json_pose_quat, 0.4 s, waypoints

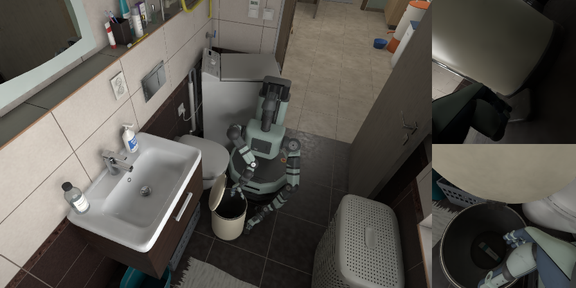R 499 -49 404, 48 31 -82, -23 -86 -46, 81, tips 13 -8 104, 18 87 105, 3 87 106, -11 88 103. L 502 64 24, 42 -15 -89, -69 59 -42, 0, tips 18 -37 67, 14 -44 106, 5 -37 62, -8 -34 56. Camera 1438 140 1901, -65 -24 -72, -36 93 1
{"right": {"position": [0.499, -0.049, 0.404], "rotation": [0.204, -0.939, 0.169, -0.218], "gripper": 0.081, "thumb": [0.013, -0.008, 0.104], "index": [0.018, 0.087, 0.105], "middle": [0.003, 0.087, 0.106], "ring": [-0.011, 0.088, 0.103]}, "left": {"position": [0.502, 0.064, 0.024], "rotation": [0.162, -0.420, 0.878, -0.162], "gripper": 0.000, "thumb": [0.018, -0.037, 0.067], "index": [0.014, -0.044, 0.106], "middle": [0.005, -0.037, 0.062], "ring": [-0.008, -0.034, 0.056]}}

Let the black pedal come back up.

{"right": {"position": [0.456, 0.010, 0.464], "rotation": [0.220, -0.945, 0.091, -0.222], "thumb": [0.013, -0.010, 0.104], "index": [0.018, 0.088, 0.105], "middle": [0.003, 0.089, 0.106], "ring": [-0.011, 0.090, 0.103]}, "left": {"position": [0.501, 0.065, 0.014], "rotation": [0.158, -0.424, 0.878, -0.156], "thumb": [0.018, -0.038, 0.068], "index": [0.014, -0.048, 0.106]}}
